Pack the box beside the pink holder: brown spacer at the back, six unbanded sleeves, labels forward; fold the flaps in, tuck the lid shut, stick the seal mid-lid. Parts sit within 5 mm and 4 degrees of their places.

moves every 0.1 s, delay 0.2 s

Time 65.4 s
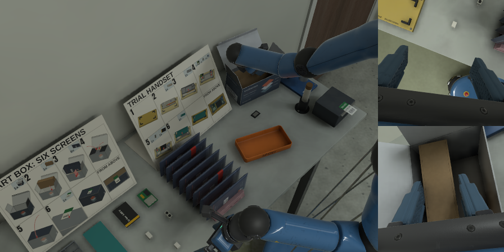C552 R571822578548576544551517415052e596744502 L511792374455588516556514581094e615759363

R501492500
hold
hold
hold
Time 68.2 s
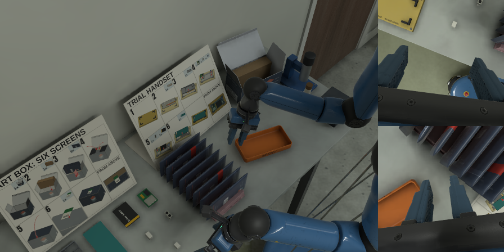C552 R537808466475594477403477509028e630761466 L511792374455588516556514581094e615759363

R484499445479526501500
R484499445478526500500
R484499446477525500500
R486499450478522500500
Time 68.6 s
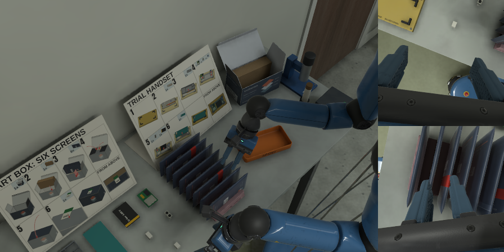C552 R529808442461585464416483551028e632761465 L511792374455588516556514581094e615759363

R492499469485513500500
R497499489
hold
hold
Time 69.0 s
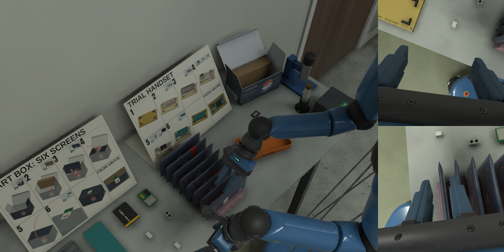C552 R524807426451575455432500573028e632761465 L511792374455588516556514581094e615759363

R500517500500500500497
R500532500
R500530500500501500500
R500520500
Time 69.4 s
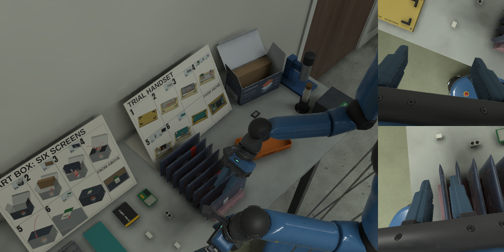C552 R524812426451574454432500573028e631761465 L511792374455588516556514581094e615759363

R501510500
R501503500500500500497
hold
R500500500500500500497
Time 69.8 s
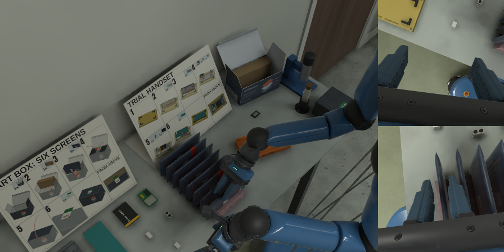C552 R524820426451574455432500574022e631761464 L511792374455588516556514581094e615759363

hold
R500499500500500500497
hold
R501500500500500500497
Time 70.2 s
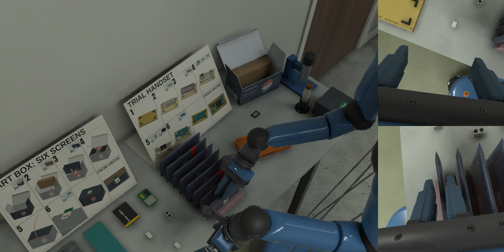C552 R524820426451574455432500574016e631761464 L511792374455588516556514581094e615759363

hold
R500500500500500500497
hold
R500500500500500500497
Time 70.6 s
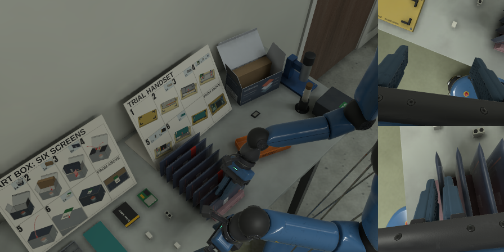C552 R525820426451574455432500574013e631761464 L511792374455588516556514581094e615759363

hold
R500496500
R500477500
R500456500
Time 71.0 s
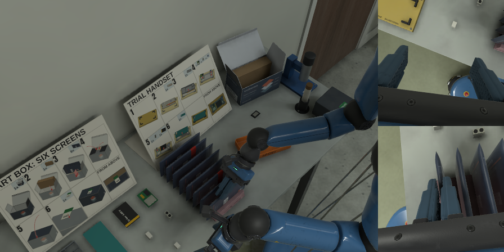C552 R524820426451574455432500574008e631761464 L511792374455588516556514581094e615759363

R500446500
R500446502
R503453513
R507462525500501500500
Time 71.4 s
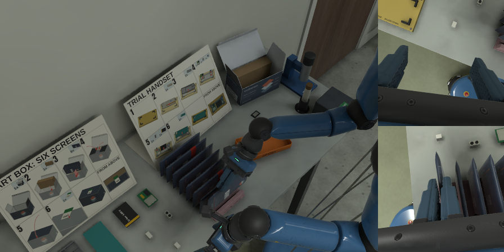C552 R525801426451574455432500574008e632761465 L511792374455588516556514581094e615759363

R511475539501502500500
R514486548501502500500
R515492552501502500500
R515493552501503501500
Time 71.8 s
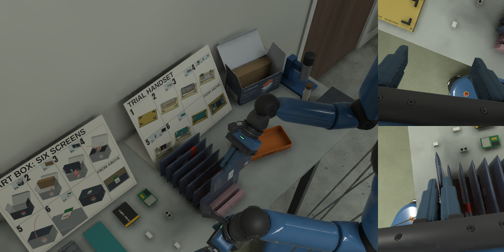C552 R528787439450575456434499575008e637761465 L511792374455588516556514581094e615759363

R516492553
R516493552501502500500
R515493552501503500500
R515493553501503500500
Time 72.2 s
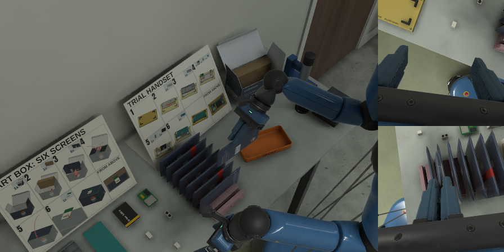C552 R536783461447574458436498577008e640761463 L511792374455588516556514581094e615759363

R515492553501503501500
R515492553
R515492553502502500500
R515492553502503500500
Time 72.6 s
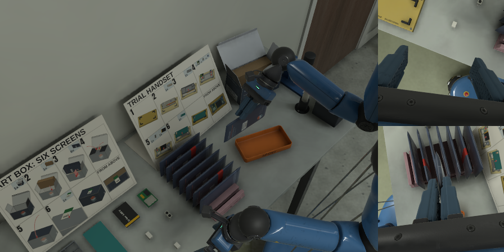C552 R543780484445574461440497580008e636761464 L511792374455588516556514581094e615759363

R515493553501503500500
R516493553501503500500
R516492553
R516492553501502501500
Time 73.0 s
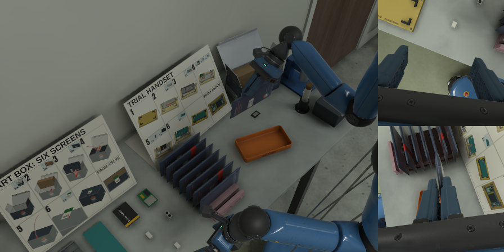C552 R549777507443574465443495582008e630761471 L511792374455588516556514581094e615759363

R516492553501503501500
R516492553501503500500
R515492554502503501500
R515494553502504501500
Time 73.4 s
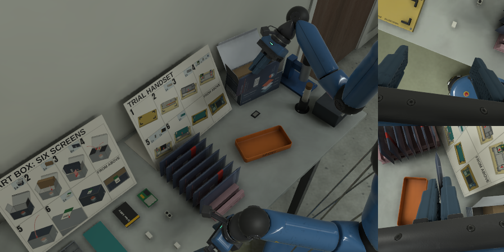C552 R557773529441574468446494584008e625758484 L511792374455588516556514581094e615759363

R515501551
R514507546
R509506528
hold
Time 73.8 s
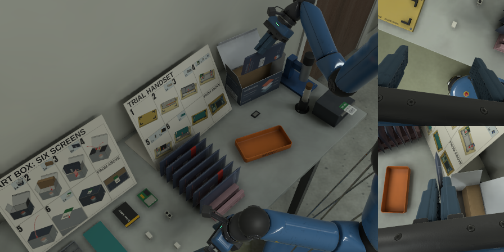C552 R563773552439574471449492586008e623754499 L511792374455588516556514581094e615759363

R500500500
hold
hold
hold
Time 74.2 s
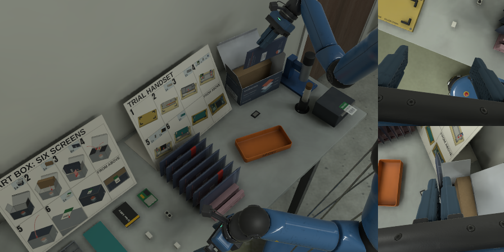C552 R565774557439574471449492586008e623753500 L511792374455588516556514581094e615759363

R494518510499501497500
R487536519497501495500
R484542521497500495500
R486539519497500495500
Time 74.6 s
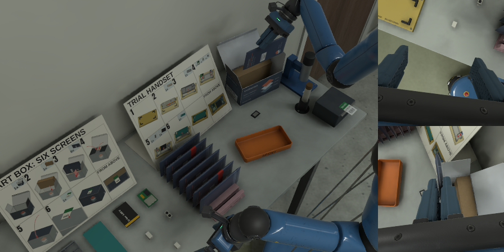C552 R564777558440575471450493586008e623752501 L511792374455588516556514581094e615759363

R492530512
R497519504
R499511499
R499507498
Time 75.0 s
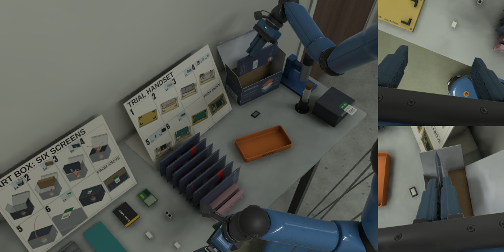C552 R558795566445577467449501586008e618747510 L510792375455588516556514581094e615759363

R499509499
R500515500
R501524501499500501500
R502531502499500502500
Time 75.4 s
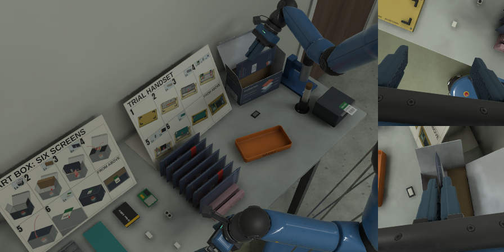C552 R558799565445577468449500586008e618747510 L511792374455588516556514581094e615759363

R503534502499500502500
R503534501499500502500
R501526502
R500518502500500500506
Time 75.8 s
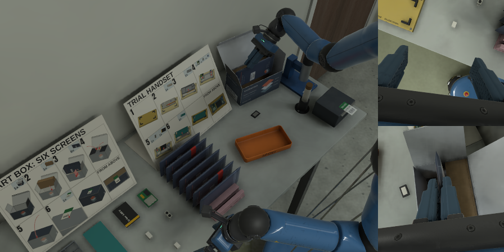C552 R558813566443575466449500586008e617744515 L511792374455588516556514581094e615759363

R499509502
R500502501
hold
R500498499
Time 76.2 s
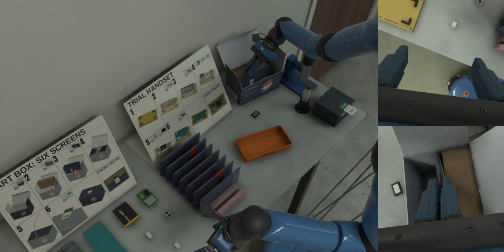C552 R558820567442574466449500586014e616741519 L511792374455588516556514581094e615759363

R500493500
R500488500
R500491500
hold
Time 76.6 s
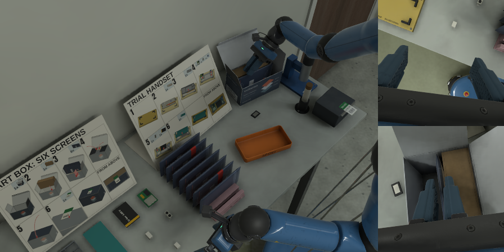C552 R558818567443574466449500586014e616742517 L511792374455588516556514581094e615759363

hold
hold
R498487491501500499500
R495474481502500498500
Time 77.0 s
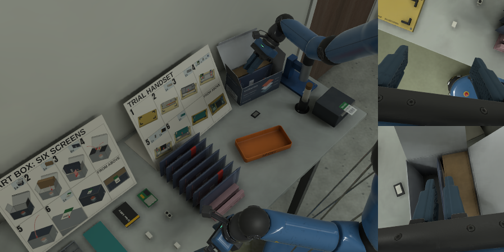C552 R558816567443574466449500586014e616743517 L511792374455588516556514581094e615759363

R494469473503499497500
R492466467504498496500
R490468460504498495514
R489475455504498495500
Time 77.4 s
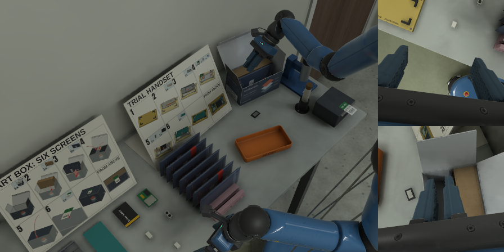C552 R556804556447579469448498585014e618752501 L511792374455588516556514581094e615759363

R488484452504498494500
R487494449504498494500
R487502448505498494500
R487506447505498494500
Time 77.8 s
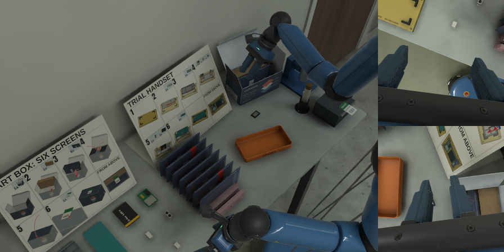C552 R550796536455585474446497584028e621757486 L511792374455588516556514581094e615759363

R487507448505498494500
R487508448505497494500
R487507449505497494500
R488507449504498493500
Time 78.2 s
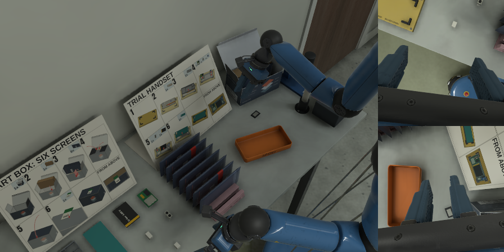C552 R544799513465591480443496582028e625760473 L511792374455588516556514581094e615759363

R488508449504498493500
R487507448505497494500
R488507448505497494500
R488507449504498493500
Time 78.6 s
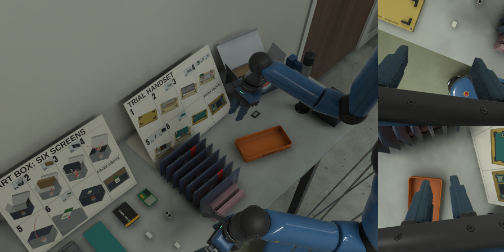C552 R539803490475596486439496579028e626760469 L511792374455588516556514581094e615759363

R487507449504498493500
R487506448504498493500
R487506448504497493500
R487506449504497493500
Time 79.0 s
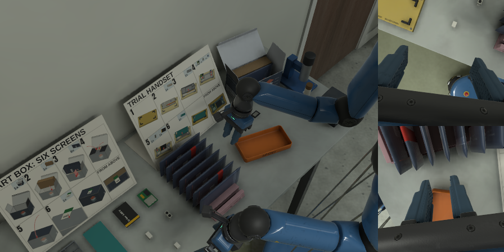C552 R533806467486599493436497577028e620760466 L511792374455588516556514581094e615759363

R488506449504498493500
R488506448503498493500
R489505455503498494500
R494503475
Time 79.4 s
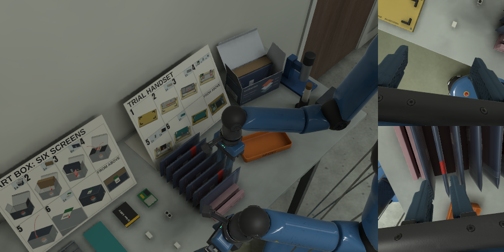C552 R527809445497600499433499575028e607757460 L511792374455588516556514581094e615759363

R498500493
hold
hold
R501500501
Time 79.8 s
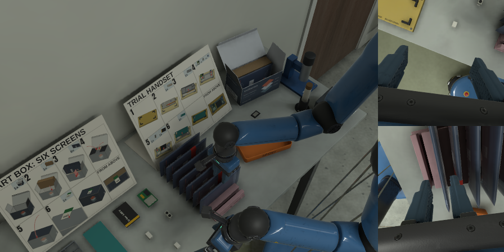C552 R525810438500600500433500574028e603755457 L511792374455588516556514581094e615759363

R500501500500499500497
R500512500
R500527500500500500500
R500531500
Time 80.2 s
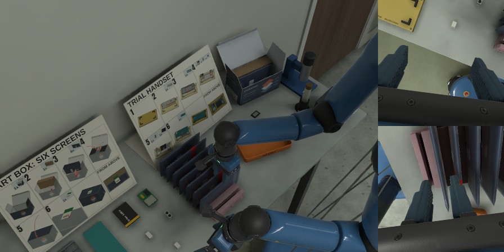C552 R526812438500600500432500573028e603755457 L511792374455588516556514581094e615759363

R500523501
R500513501500500501497
hold
R501500499500500500497
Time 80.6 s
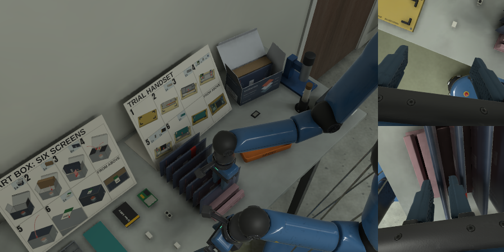C552 R526822439500600500432500574022e603755457 L511792374455588516556514581094e615759363

hold
R500500500500500500497
hold
R500499500500500500497
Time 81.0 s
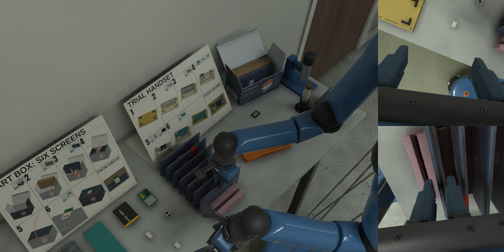C552 R526822438500600500432500574016e603755457 L511792374455588516556514581094e615759363

R500499500
R500500500500500500497
R500500500
R500500500500500500497
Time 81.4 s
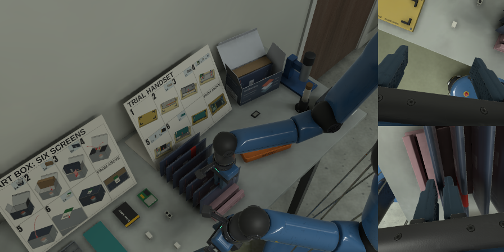C552 R526822439500600500432500574010e603755457 L511792374455588516556514581094e615759363

hold
hold
R500499500
R500484500
R500462500
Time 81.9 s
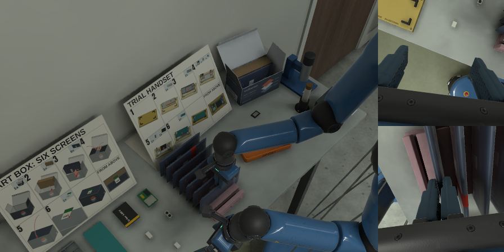C552 R526822439500600500432500574008e603755457 L511792374455588516556514581094e615759363

R500450500
R501448500
R503451507500495501500
R506457517501488502500
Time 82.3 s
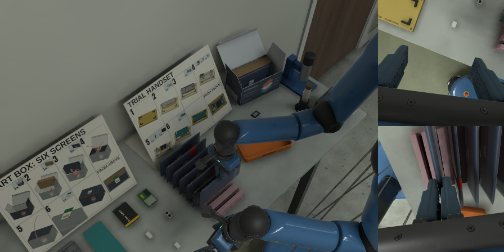C552 R526803439500600500432500574008e603755457 L511792374455588516556514581094e615759363

R511470530502480503500
R515483542504472505500
R518491548505467505500
R519492549507466503500
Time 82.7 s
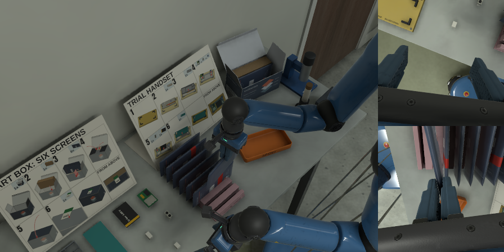C552 R530789451493600502414493551008e608757461 L511792374455588516556514581094e615759363

R519492549508466502500
R518492549509466501500
R518492549509467499500
R519492550510467498500
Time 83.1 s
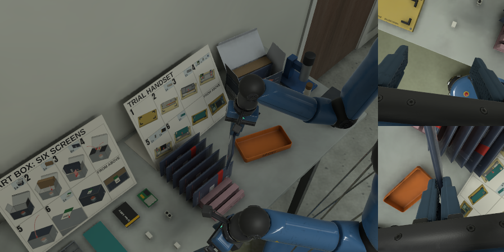C552 R538786472487599507401486501008e619760465 L511792374455588516556514581094e615759363

R519492550510467497500
R519492550510467496500
R519492549510467495500
R520492549510467495500
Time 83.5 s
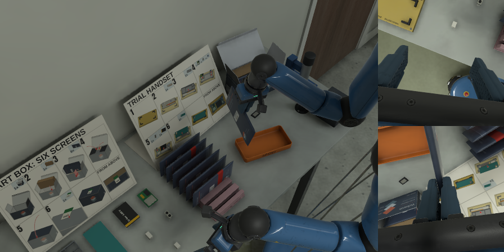C552 R546782493485598514413493452008e625760467 L511792374455588516556514581094e615759363

R520492549509468494500
R519492549509468493500
R519492550509468492500
R520492550509468492500
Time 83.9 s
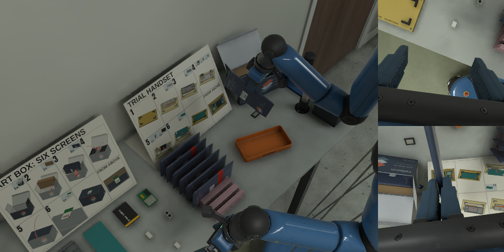C552 R555779514484597519447508416008e626760470 L511792374455588516556514581094e615759363

R520492549508468492500
R519492549507468491500
R519493549507468491500
R519495549507467492500
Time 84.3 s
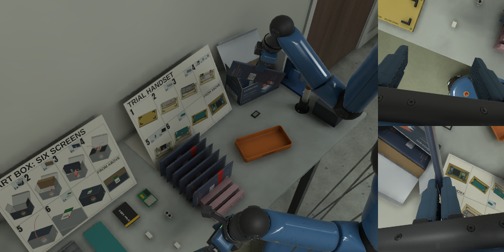C552 R564775536486596522494522403008e623759476 L511792374455588516556514581094e615759363

R519500548507468493500
R518507546508470493500
R512508532506480495500
R505503513503492498500
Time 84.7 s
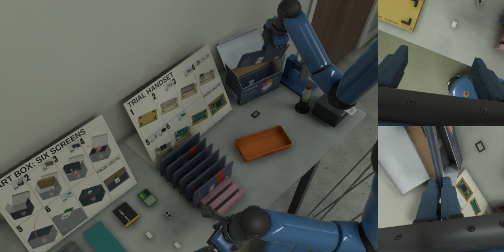C552 R572776556485596525542529414008e621758484 L511792374455588516556514581094e615759363

R501500502
hold
hold
hold
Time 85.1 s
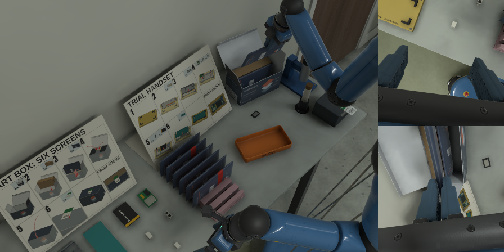C552 R574777559484595526548531418008e621758485 L511792374455588516556514581094e615759363

R496512507495500496500
R492524513490500492500
R490528515488500491500
R490527514489500491500
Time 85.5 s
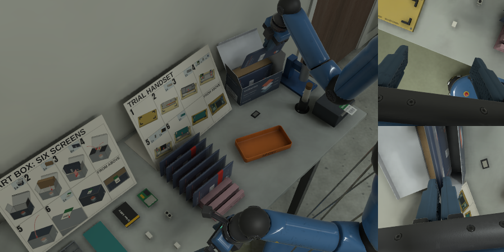C552 R572782562490598519550522416008e618756490 L511792374455588516556514581094e615759363

R491525513490500491500
R493522510492500493500
R497518505495500496500
R500514501
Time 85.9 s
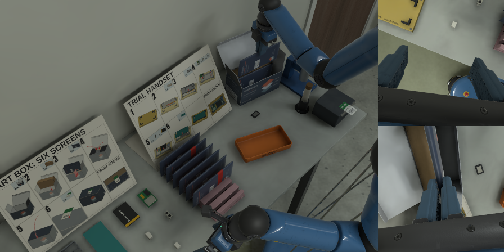C552 R568794568503600504551501414008e610750501 L511792374455588516556514581094e615759363

R500509499
R498507498
R498509499
R500515500500500501500
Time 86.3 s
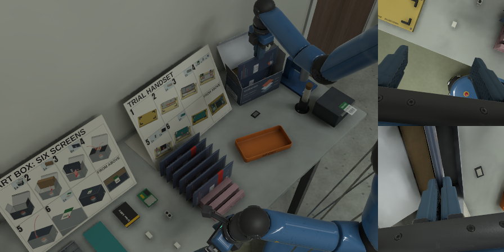C552 R567799568504600502551500414008e610750501 L511792374455588516556514581094e615759363

R501524501499500502500
R502531501499500502500
R503533501499500502500
R502533501499500502500
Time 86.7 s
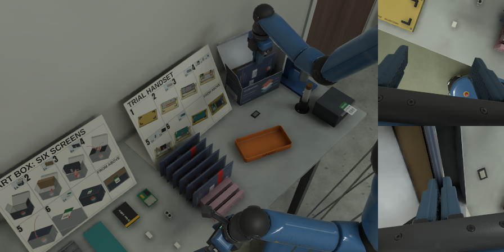C552 R568809568502600501551500414008e610750501 L511792374455588516556514581094e615759363

R500526502
R499517503500500501505
R499508502
hold
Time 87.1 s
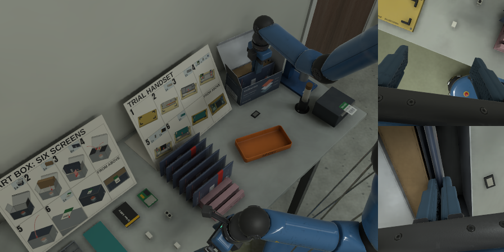C552 R568821569500600500551500414008e610749503 L511792374455588516556514581094e615759363

hold
hold
R500493500
R500488500
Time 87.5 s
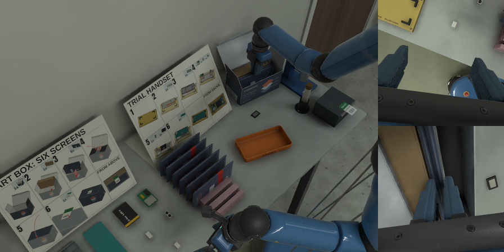C552 R568821569500600500551500414013e610749503 L511792374455588516556514581094e615759363

R500491500
hold
hold
R494483485498510502500
